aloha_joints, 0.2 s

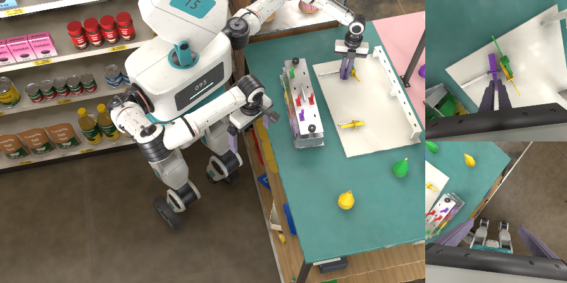R joints 122 10 -89 90 -58 96 -99, 373 14 367, 0 0 -100, 0 -100 0, 128. L joints 84 100 -113 75 113 -62 -84, 270 650 27, 12 -17 -98, 76 65 -2, 10. Torso joints 373. Base. Camera 964 -540 1728, -42 29 -86, 64 76 -6
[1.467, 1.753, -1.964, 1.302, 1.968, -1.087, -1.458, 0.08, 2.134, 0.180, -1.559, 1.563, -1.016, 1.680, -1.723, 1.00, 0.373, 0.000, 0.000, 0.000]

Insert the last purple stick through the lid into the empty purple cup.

[1.470, 1.769, -1.932, 1.318, 1.945, -1.116, -1.443, 0.00, 2.134, 0.181, -1.559, 1.565, -1.015, 1.680, -1.723, 1.00, 0.373, 0.000, 0.000, 0.000]
